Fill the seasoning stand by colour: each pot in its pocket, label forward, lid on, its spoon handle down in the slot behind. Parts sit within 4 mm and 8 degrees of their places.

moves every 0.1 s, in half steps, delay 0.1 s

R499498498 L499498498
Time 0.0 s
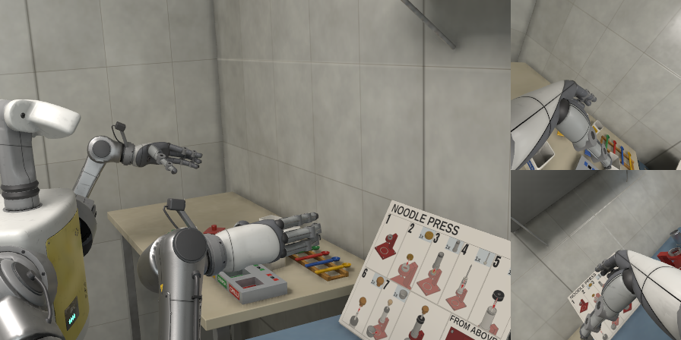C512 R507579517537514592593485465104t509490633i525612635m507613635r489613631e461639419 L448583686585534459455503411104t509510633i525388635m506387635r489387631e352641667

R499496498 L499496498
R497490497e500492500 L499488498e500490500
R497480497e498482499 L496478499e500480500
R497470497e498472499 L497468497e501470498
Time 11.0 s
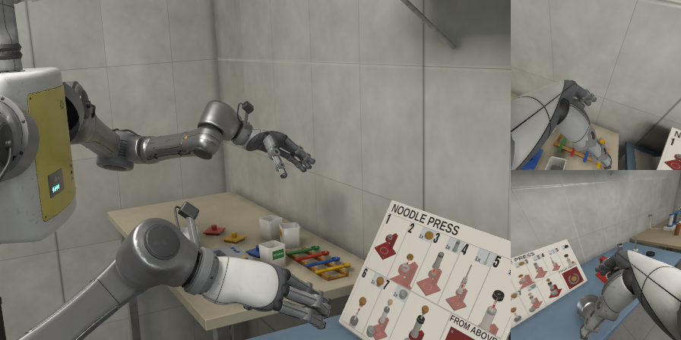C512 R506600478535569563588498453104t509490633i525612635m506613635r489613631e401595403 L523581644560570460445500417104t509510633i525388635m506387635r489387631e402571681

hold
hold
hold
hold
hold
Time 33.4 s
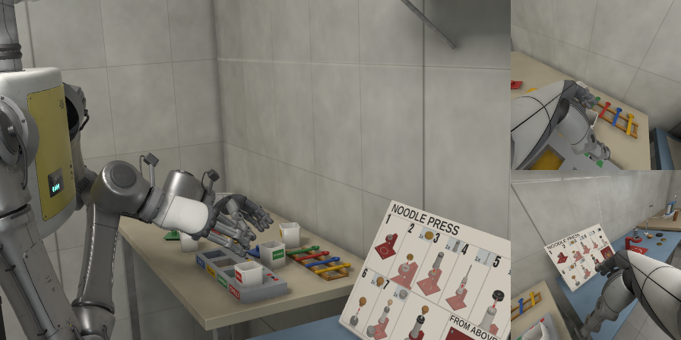C512 R479595555540569560584500445104t509490633i525612635m506613635r489613631e423623480 L498619643570568479472500404086t510500634i525398635m506398635r489398631e376594665

L506502508499462502500
L506502508502462501500
L506502508502462501500e549546454
L508500509500462500500e553540455
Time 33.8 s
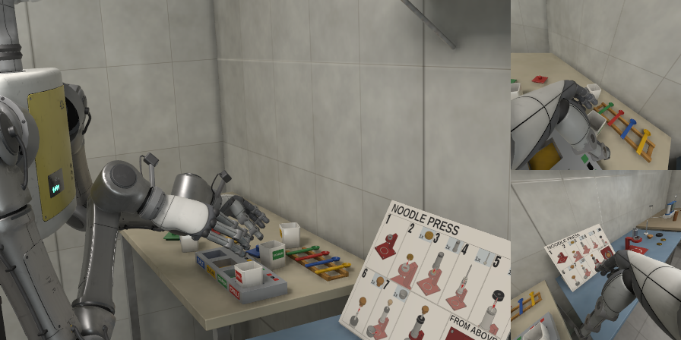C512 R479595555540569560584500445104t509490633i525612635m506613635r489613631e423623481 L499620646573569500500500400086t510500634i525398635m506398635r489398631e384605655

L508502509499462502500e555538454
L508502509499462502500e558536452
L510500509502462501500e556540437
L509500511502462501500e554546416
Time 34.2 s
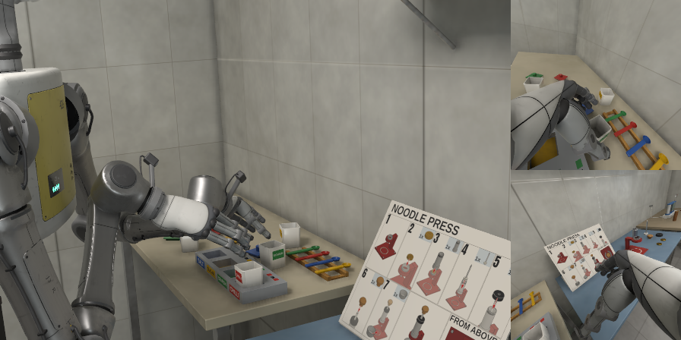C512 R479595555540569560584500445104t509490633i525612635m506613635r489613631e423623480 L500621650569569520528499404086t510500634i525398635m506398635r489398631e395613644

L507502511500462500500e553546405
L508508509500464500500e551536411
L508514509502468501500e546526422
L505524506502480501500e526518435
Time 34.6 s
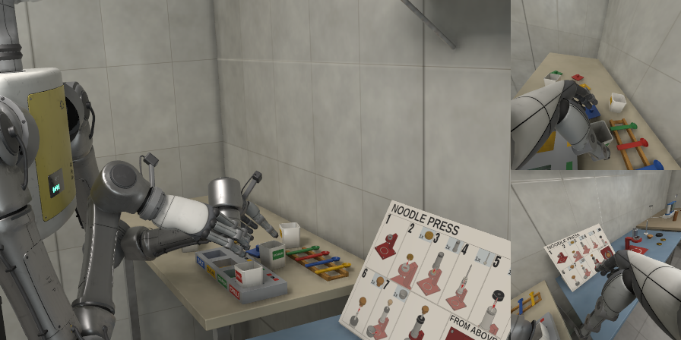C512 R479595555540569560584500445104t509490633i525612635m506613635r489613631e423623481 L501623654561570537552499415086t510500634i525398635m506398635r489398631e405621626

L502528501500490500500e507514450
L499518498e501508469
L499504498
hold
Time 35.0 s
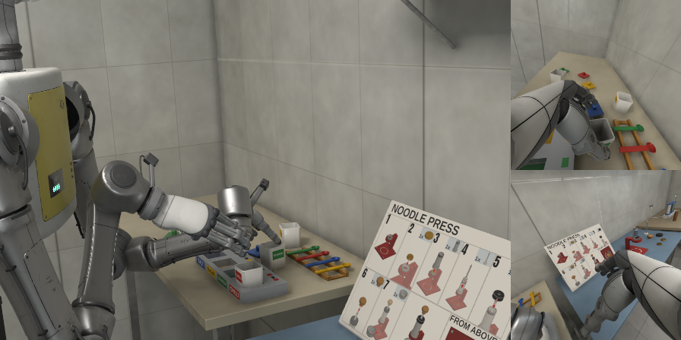C512 R479595555540569560584500445104t509490633i525612635m506613635r489613631e423623481 L501627654559570539556499417086t510500634i525398635m506398635r489398631e406623619

hold
hold
L506512502i500503500m500502500r500501500e505504485
L513526506502500501500t501496500i500506500m500506500r500505500e505506470
L513536506t501493500i500509500m500509500r500508500
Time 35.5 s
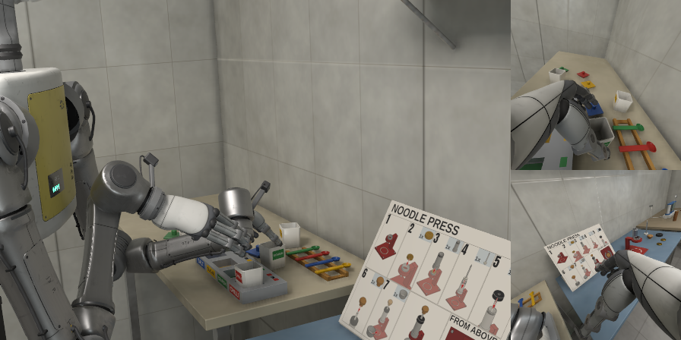C512 R479595555540569560584500445104t509490633i525612635m506613635r489613631e423623481 L502629655559570539556500417084t510500634i525400635m506399635r489399631e406623618

L509536505t502490500i500510500m500510500r500510500
L504532501t502490500i500511500m500511500r500511500
L501524498t502490500i500511500m500511500r500511500
L499512498t502490500i500505500m500505500r500505500
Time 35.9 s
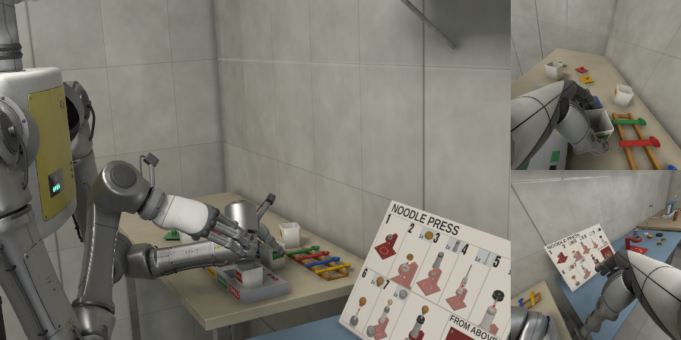C512 R479595555540569560584500445104t509490633i525612635m506613635r489613631e423623480 L505637656559570540556500417060t512488634i525413635m506412635r489411631e406624614

Lt500497500i500505500m500504500r500505500
L498498499t500502500i500501500m501500500r500504500
Lt501485498i499510499m500505500r500506500
Lt503465491i499518496m500509498
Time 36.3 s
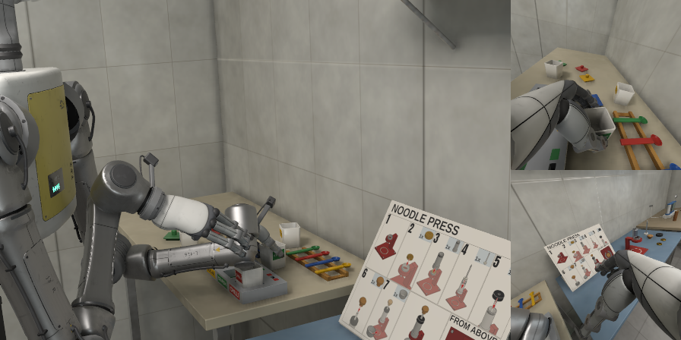C512 R479595555540569560584500445104t509490633i525612635m506613635r489613631e423623481 L505638656559570540556500417050t513484634i525418635m507417635r489419632e405624614

Lt505454484i498525493m499513496r500508498
L497494497t503462489i498522495m500510497
L497476497500502500500t503466491i498521495m500512497r500507498
L495456494500506500500t502472494i499517497m500509499r500505499
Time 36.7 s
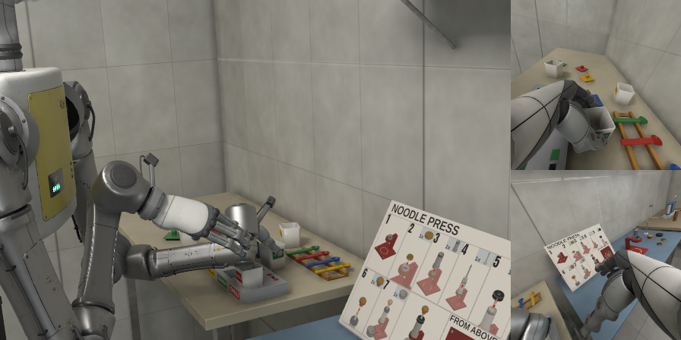C512 R479595555540569560584500445104t509490633i525612635m506613635r489613631e423623480 L504637656559570540555500417047t513482634i524419635m506419635r489419631e405624614

L490444491500516500500t501479496i499513498m500507499r500503500
L483446487500528500500t500485497i500510498m500505499r500502500e466496532
L480464484500534500500t500489498i500507499m500504499r500502500e446494540
L478482481501538498500t500491499i500506499m500503499e437492538
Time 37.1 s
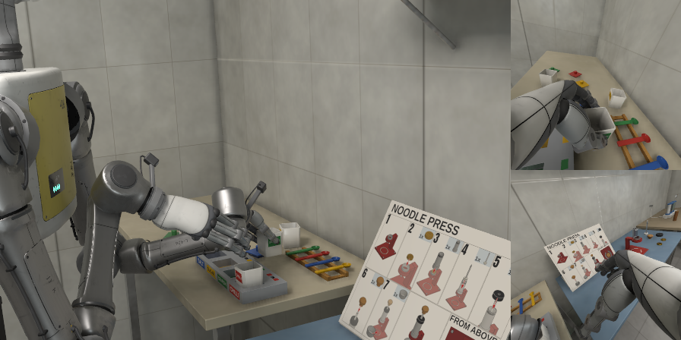C512 R479595555540569560584500445104t509490633i525612635m506613635r489613631e423623480 L503627653564570530543500410048t513483634i525419635m507419635r489419632e402624617

L478492481501538498500t500491499e430490538
L478494481500538500500t500486498i499507499
L480494482500540500500t501481497i499509498m500504499r500503499
L480494482500540500500t501479497i499511498m500505499
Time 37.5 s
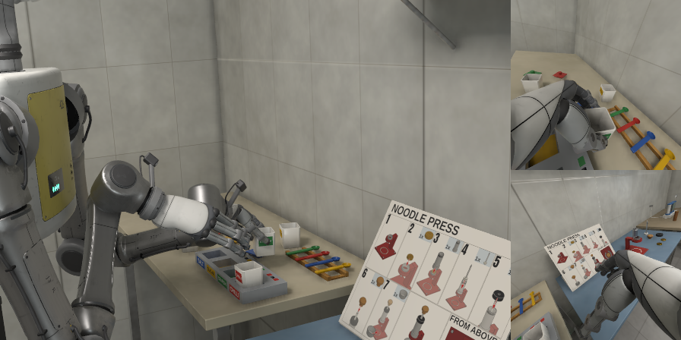C512 R479595555540569560584500445104t509490633i525612635m506613635r489613631e423623480 L498626648570570509512500401048t513484634i525419635m507419635r489419632e384620628

L480494482500538500500t501478496e437470552
L480496482501538498500t501479497e440464555
L480496482500540500500t501479497e442460556
L480496482498540499500t500480497e446456557
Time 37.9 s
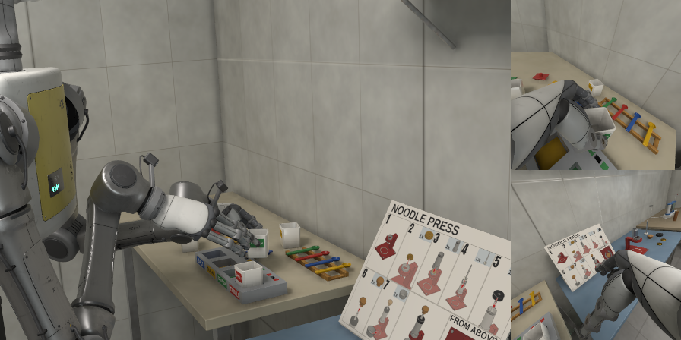C512 R479595555540569560584500445104t509490633i525612635m506613635r489613631e423623480 L495626644571570491487500401048t513483634i525419635m507419635r489419631e374615636

L480496484498538499500t500481497i499510499e451450559
L480496484500538500500t500482497e456446558
L482496482500538500500t500483497i499509498m500504499r500502500e464442558
L482498482500540500500t500484497i500509498e470440560
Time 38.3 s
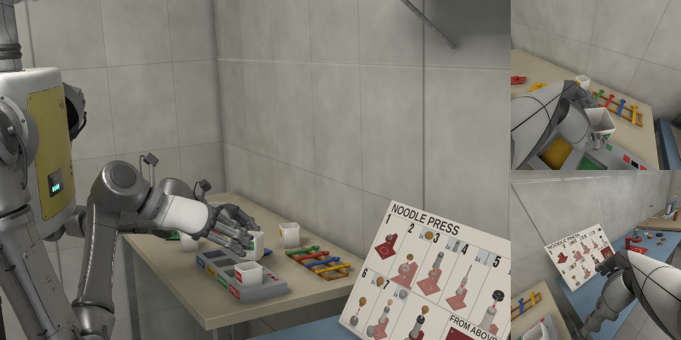C512 R479595555540569560584500445104t509490633i525612635m506613635r489613631e423623480 L491625639564570469456500410048t513483634i525419636m507419635r489419631e362602651

L482498482500540500500t500486498i500508499e476438560
L484498483501538498500t500485498e484434560
L484498483501538498500t500482498i499509499r500503499
L484498483500538500500t500482497
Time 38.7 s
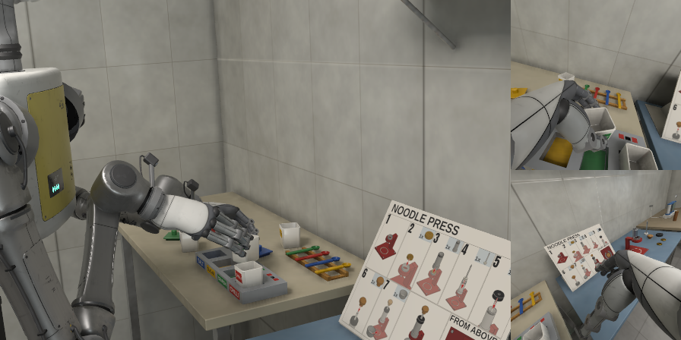C512 R479595555540569560584500445104t509490633i525612635m506613635r489613631e423623480 L487626635553570452432500426048t513483634i525419636m507419635r489419631e358589663

L484498483500538500500t500483497
L484498483500538500500t500484497r500502500
L486498483500536500500t499485498i499508498
L488500484500532500500t499485498
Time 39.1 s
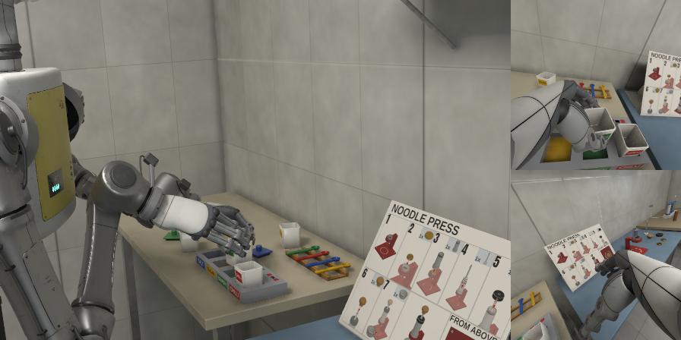C512 R479595555540569560584500445104t509490633i525612635m506613635r489613631e423623480 L483626630537570439415500448048t513483634i525419636m507419635r489419631e361574674

L491508489500524500500t499485498
L495514494500514500500t500482498i500509499
L497510497t500480497i500511499m500505499r500503500
Lt500479497
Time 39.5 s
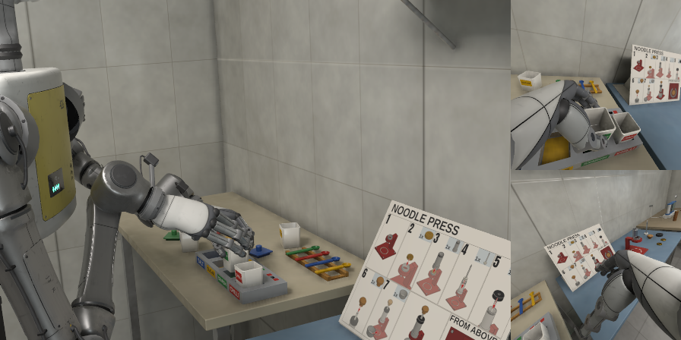C512 R479595555540569560584500445104t509490633i525612635m506613635r489613631e423623480 L482628629530570435409500459048t513483634i525419635m507419635r489419632e364569678

Lt500481497
Lt499483497i499509498
L498498499t499487498i499507498m500504499r500503499
L498502499500498500500t499488498m500503499
L498506499t499488498i499506499
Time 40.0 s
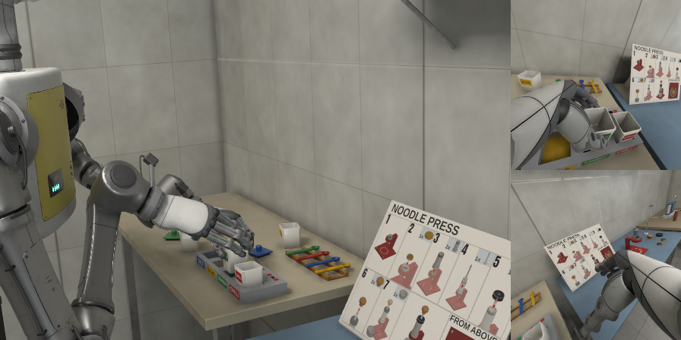C512 R479595555540569560584500445104t509490633i525612635m506613635r489613631e423623480 L482628629530570435409500458048t513484634i525419635m507419635r489419632e364569678

L499508498t499483498i499508499m500504499
L499508498t500479497i499510499m500505499
L499510498t500477496i499511498
L498510499t500479496
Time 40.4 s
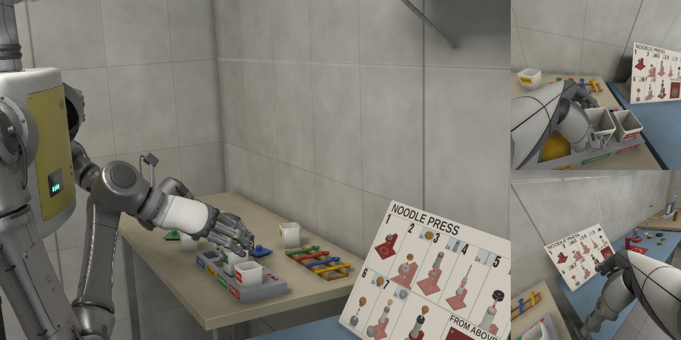C512 R479595555540569560584500445104t509490633i525612635m506613635r489613631e423623480 L482631629530570435409500458048t513483634i525419635m507419635r489419631e364572676

L498508499t499481497i499510498
L499506498t499483497
L499508498t499484498i500509499m499504499
L499508498t499484498r500502500
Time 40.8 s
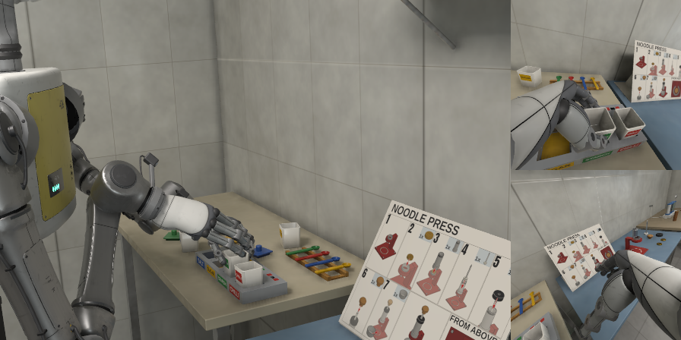C512 R479595555540569560584500445104t509490633i525612635m506613635r489613631e423623480 L482633629530570435409500458048t513483634i525419635m507419635r489419631e364574675

L498508499t499484498i500508499
L496508499t499485498m500504499
Lt499485498
Lt499486498
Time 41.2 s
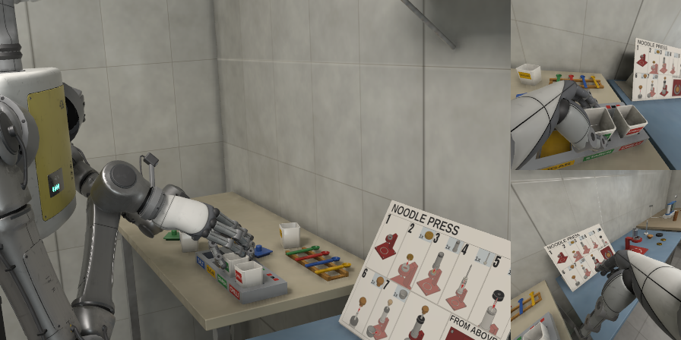C512 R479595555540569560584500445104t509490633i525612635m506613635r489613631e423623480 L482635629530570435409500458048t513484634i525419636m506419635r489419631e363575675

L499500498t499486498i499507499
Lt499486498m500503499
Lt499490499i499505499
L499498498t500497500i500502500m500501500r500501500
Lt500501500i501500500m500499500r500499500
L499496498i501499500
L499492498i500499500m500499500r500498500
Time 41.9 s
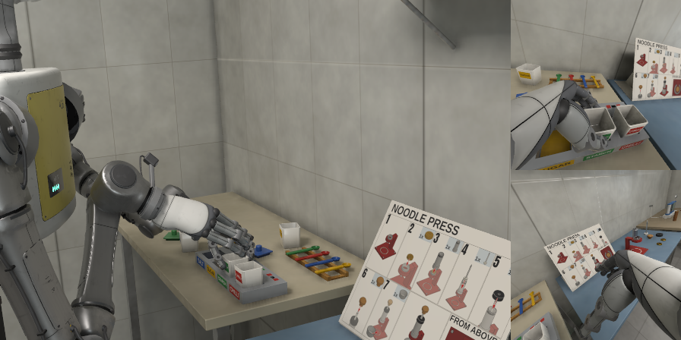C512 R479595555540569560584500445104t509490633i525612635m506613635r489613631e423623480 L482635629530570436409500458050t513485634i525419636m507418635r489419631e363575675

L499478498t500501500i500499500m500499500r500498500
L498466499t500503500i500497500m500497500r500497500
L498460499t499506500i500492500m500493500r500492500
L497458497m500493500r500492500
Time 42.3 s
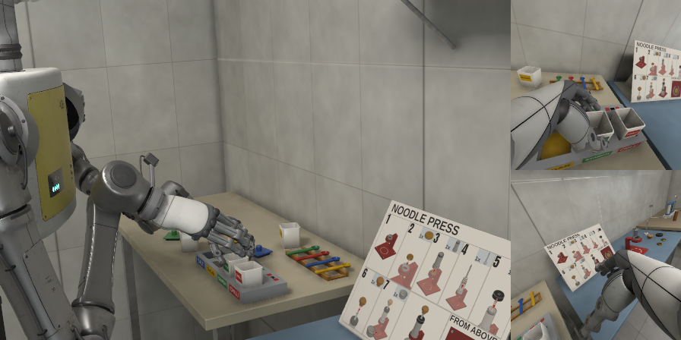C512 R479595555540569560584500445104t509490633i525612635m506613635r489613631e423623480 L482630629530570436409500458055t512487634i526416636m507416635r489416631e363571677

L490446497t500502500
L486432498t500499500e493440523
L480430498
L478438498
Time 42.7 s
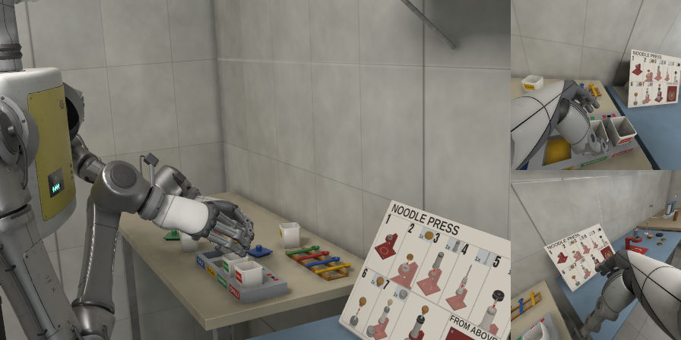C512 R479595555540569560584500445104t509490633i525612635m506613635r489613631e423623480 L480618629530570436409500458064t512490634i525410636m507410635r489409631e362560681

L482456497t500499500i499500500
L488476497
L495490496
hold
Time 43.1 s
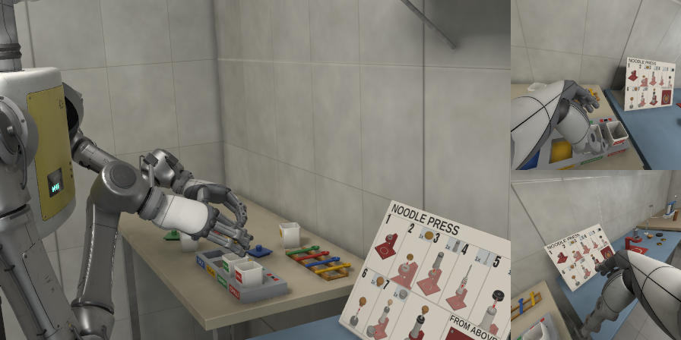C512 R479595555540569560584500445104t509490633i525612635m506613635r489613631e423623480 L477610629530570436409500458063t512489634i525409636m507410635r489409631e360554682

hold
B500502502
B499508506
B498518512
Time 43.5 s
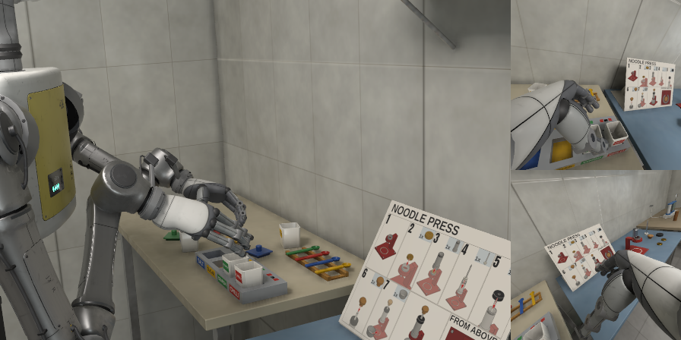C512 R478595557539569561584500446104t509490633i525612635m506613635r489613631e423623482 L476610630531570436410500457063t512489634i524409636m507410635r489409631e358555683

B498527518
B497536524
B495544530
B494550534
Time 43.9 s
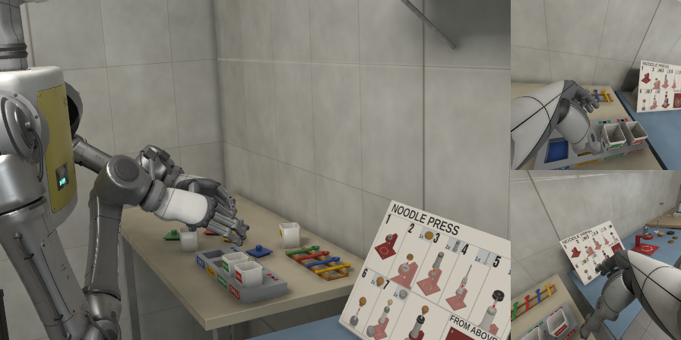C512 R475595575536569563587500451104t509490633i525612635m506613635r489613631e424623494 L469611648534570438412500452063t512489634i524409636m507410635r489409631e350554691

B494554538
B494558540
B493560541
B493562542
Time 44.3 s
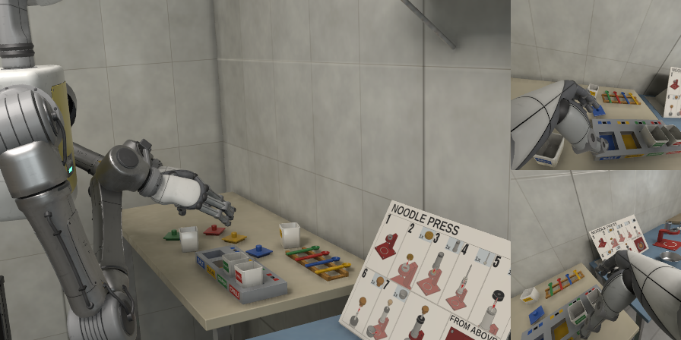C512 R465595614527569567593500462104t509490633i525612635m506613635r489613631e424623530 L449611686542570443419500441063t512489634i524409636m507410635r489409631e323554715

B493561542
B493558541
B493554538
B494549534
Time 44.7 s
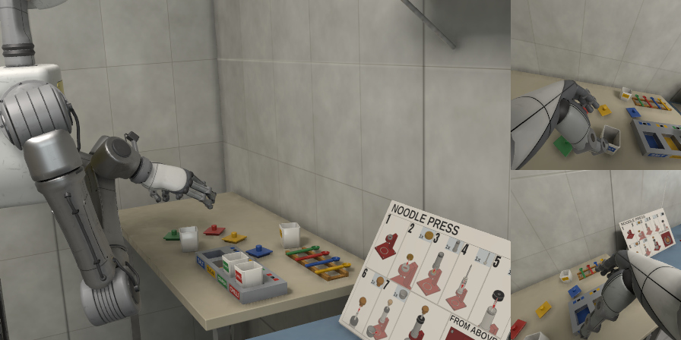C512 R450595649519569569596500474104t509490633i525612635m506613635r489613631e420623560 L426611718549570448427500432063t512489634i524409636m507410635r489409631e298555732

B496543529
B497535524
B498527519
B498517512
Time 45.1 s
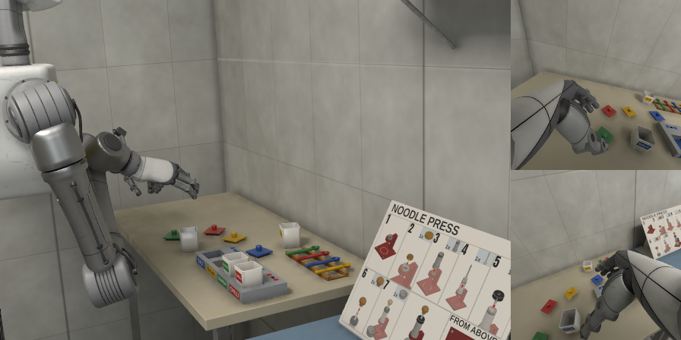C512 R439595670514570571598500481104t509490633i525612635m506613635r489613631e416623578 L410611737553570452432500426063t512489634i524409636m507410635r489409631e281555741

B499508506
hold
hold
hold
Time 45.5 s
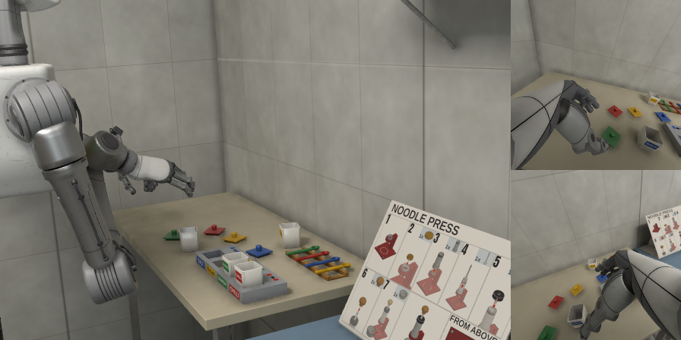C512 R438595672513569571598500482104t509490633i525612635m506613635r489613631e415623581 L408610739553570452433500426063t512489634i524409636m507410635r489409631e279555742

hold
hold
hold
hold
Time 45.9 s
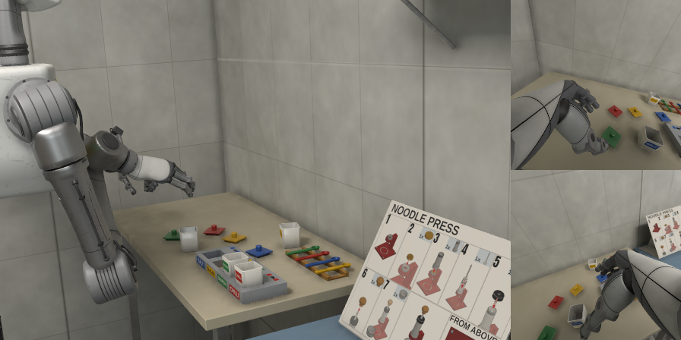C512 R437595672513569571598500482104t509490633i525612635m506613635r489613631e415623581 L407611739553570452433500426063t512489634i524409636m507410635r489409631e279554742

hold
R505514510500494500500t500502501i500497501m500497500r500497500
R511532526500488500500t501506501i500494501m500494500r500494500
R517550542502480501500i500491500m500491500r500491500
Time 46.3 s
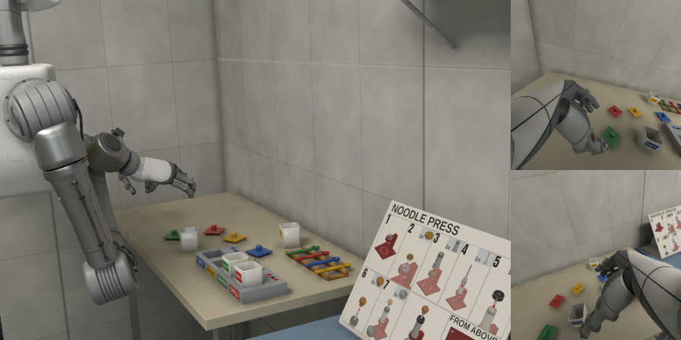C512 R438597674511570571599500485104t509491633i525611635m506611635r489611631e416623580 L408611739553570452433500426063t512489634i524409636m507410635r489409631e279555742

R522564552502474501500t501505500i500497500m500495500r500495500e540494464
R525574557502472499500t501503500i500498499m500495500r500495500e548490464
R524578559504472499500t501503500i500498500e548488471
R523576557504472501500t500504500i500498500m500498500
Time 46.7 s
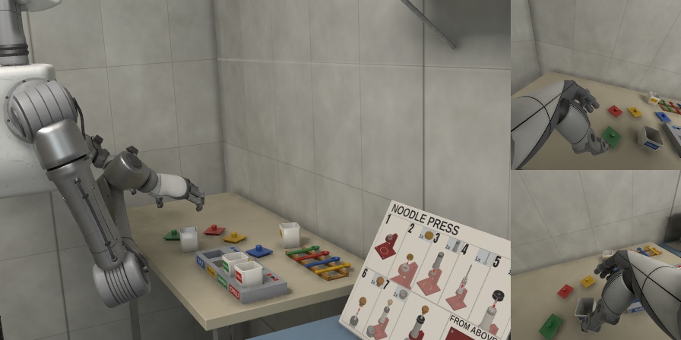C512 R443612686498569572600500503090t510498634i525604636m506603635r489603631e423622574 L408611739553570452433500426063t512489634i524409636m507410635r489409631e279555742

R519568547502476501500t500517501i500491501m500495500
R512552529502484501500t500501500i500499500m500499500
R505536510
R500518500m500502500
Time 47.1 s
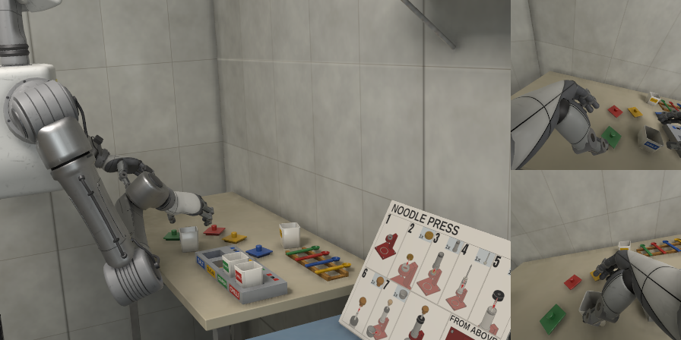C512 R446626695487568572598500518081t511504634i525600636m506600635r489602631e430620571 L408611739553570452433500426063t512489634i524409636m507410635r489409631e279555742

R499506498
hold
hold
R498514506t500502500i500497500m500496500r500496500e503498503
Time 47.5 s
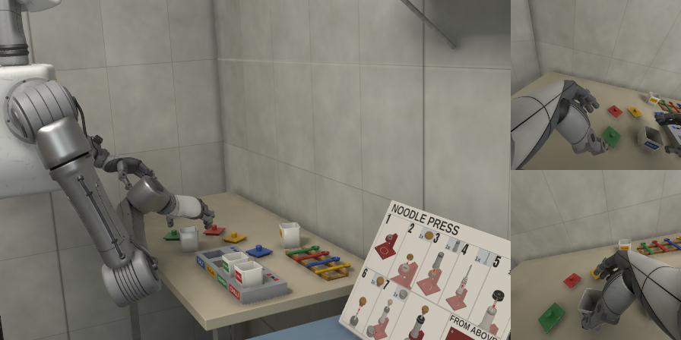C512 R446627695487568572598500518085t510501634i525601636m506601635r489602631e429620570 L408611739553570452433500426063t512489634i524409636m507410635r489409631e279555742

R497530512t501505500i500494500m500493500r500493500
R497538512t501508500i500491500m500490500r500490500
R497540510t502510500i500490500m500489500r500490500
R499536504t502510500i500489500m500489500r500489500
